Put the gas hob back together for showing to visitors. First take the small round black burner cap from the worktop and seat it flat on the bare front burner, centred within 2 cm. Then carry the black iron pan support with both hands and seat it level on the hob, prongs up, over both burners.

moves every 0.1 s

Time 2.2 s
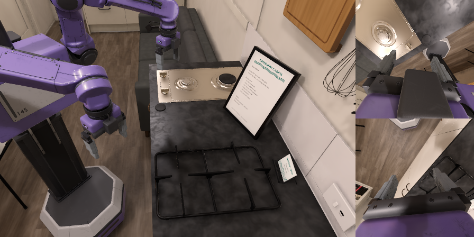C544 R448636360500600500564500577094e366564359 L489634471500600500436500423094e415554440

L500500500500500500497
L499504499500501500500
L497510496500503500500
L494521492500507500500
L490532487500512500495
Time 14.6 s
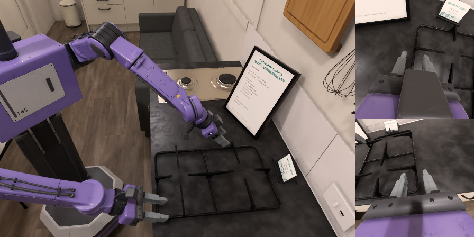C544 R490669326586550508510500400041e368603320 L544670396564577506510500400043e443585422

L500501500
R502505501 L502505500
R505511501 L504511500
R508521502 L508521501
R511528501 L511528501
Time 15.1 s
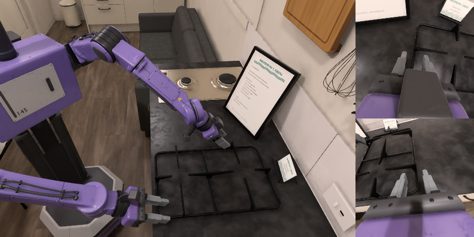C544 R491672326586550509510500400041e370606321 L545673396564577506510500400043e445587421

R509530501 L510531501
R507527501 L508527500
R503519500 L503519500
R501511500 L501511500
R500505500
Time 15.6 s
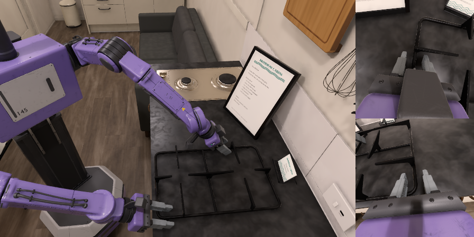C544 R494683327586550509510500400041e373616322 L548683396564577506510500400043e448595420

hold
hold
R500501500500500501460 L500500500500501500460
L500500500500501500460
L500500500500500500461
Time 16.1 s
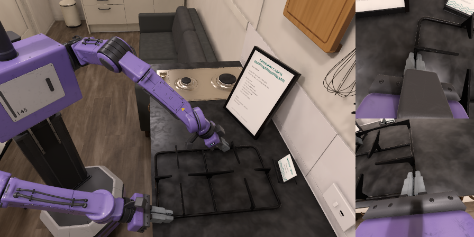C544 R494683327586550508510500400007e373616322 L548683396564577506509500400008e448595420

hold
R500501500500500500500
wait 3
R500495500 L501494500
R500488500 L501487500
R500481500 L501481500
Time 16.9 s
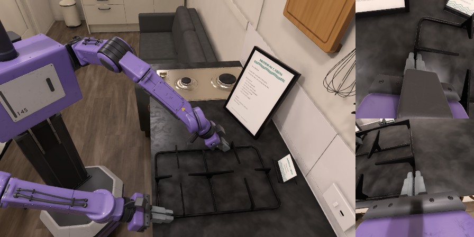C544 R494682327586551508509501400008e373615322 L549683396564577506509500400008e448595420

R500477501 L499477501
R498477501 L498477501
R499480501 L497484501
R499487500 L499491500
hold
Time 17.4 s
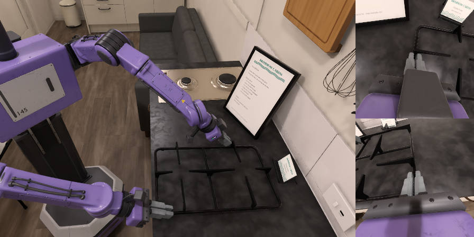C544 R494675327586551507509499400008e373607323 L549675396564577506510500400008e447590422

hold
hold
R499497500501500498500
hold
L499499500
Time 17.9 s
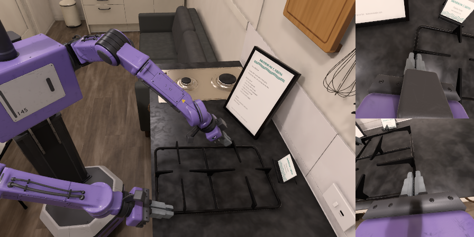C544 R494674327586551508509500400008e372608323 L549675396564577506510500400007e447590422

hold
hold
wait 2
R499500500 L499499500500500500540
R499503500 L499499500500500500540
R499508500 L499499500500500500540
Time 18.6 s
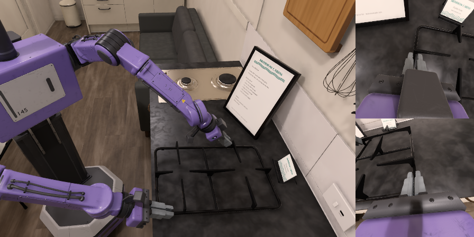C544 R494675326586550508509500400008e372609322 L549675396564577506510500400028e447590422

R499512500 L499499501500500500515
R499514501
R499515501 L500500501
R499513501
R499510501500500501534
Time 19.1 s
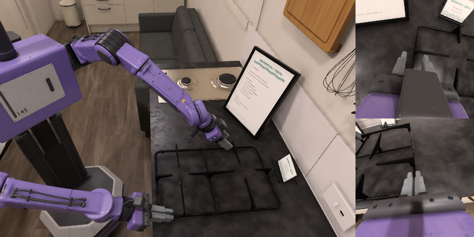C544 R494680326587549508510500400008e372615321 L548675396564577506510500400043e447590422

R499506501
hold
hold
hold
hold
L500503500
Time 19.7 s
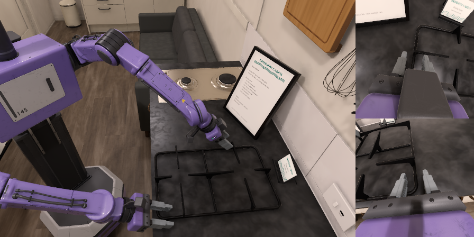C544 R494682327586550508510500400042e372616321 L549675396564577506510500400043e447590422

L499508500
L499514500
R500501500 L499518500
L499518500
R499502500 L500515500
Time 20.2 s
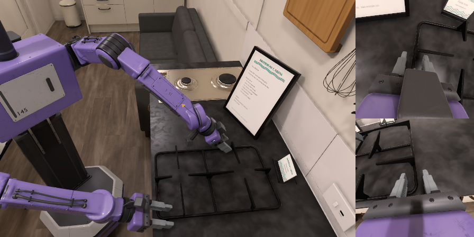C544 R494682327586550508510500400042e372616321 L548679396564577506510500400043e448593421

L500511500
L500506500
hold
L500501500
hold
